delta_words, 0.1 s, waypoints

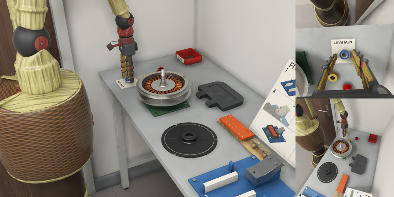R -132 839 1565, -1 100 -1, -40 1 92, 56. Base. Camera 874, -3 53 85, 100 5 0

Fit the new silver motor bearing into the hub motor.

R left 1 down 6 near 1 tipaway 1 ccw 1 close 40 B500500500
